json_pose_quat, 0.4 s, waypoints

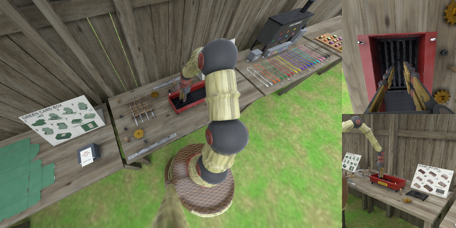R 596 -31 103, 1 0 -100, 96 28 0, 30. Base. Camera 43 179 918, 46 -9 -88, -18 -98 0
{"arm": {"position": [0.596, -0.031, 0.103], "rotation": [0.004, 0.601, 0.799, 0.000], "gripper": 0.030}, "base": [0.000, 0.000, 0.000]}

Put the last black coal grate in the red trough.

{"arm": {"position": [0.595, -0.031, 0.190], "rotation": [0.002, 0.601, 0.799, 0.000], "gripper": 0.040}}
